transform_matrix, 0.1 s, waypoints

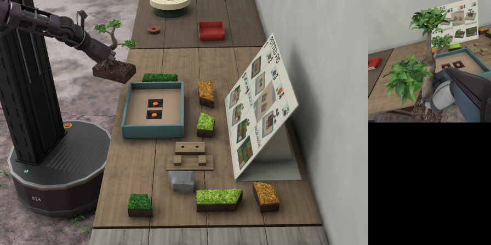R 440 -200 173, -16 72 -67, 94 -9 -33, 17, tips 13 26 104, 19 55 105, 5 54 105, -8 36 47, -18 35 43. Base. Camera 1196 -1496 957, -28 76 -59, 94 33 -2
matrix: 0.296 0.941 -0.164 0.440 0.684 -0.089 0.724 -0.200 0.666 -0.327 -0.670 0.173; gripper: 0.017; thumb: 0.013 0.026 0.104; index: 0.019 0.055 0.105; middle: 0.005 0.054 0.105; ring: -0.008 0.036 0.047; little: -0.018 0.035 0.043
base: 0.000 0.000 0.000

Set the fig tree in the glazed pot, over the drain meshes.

matrix: 0.499 0.863 0.076 0.505 0.556 -0.386 0.736 -0.215 0.665 -0.325 -0.672 0.170; gripper: 0.002; thumb: 0.013 0.042 0.099; index: 0.018 0.045 0.101; middle: 0.005 0.044 0.101; ring: -0.009 0.036 0.047; little: -0.018 0.034 0.044
base: 0.000 0.001 0.000
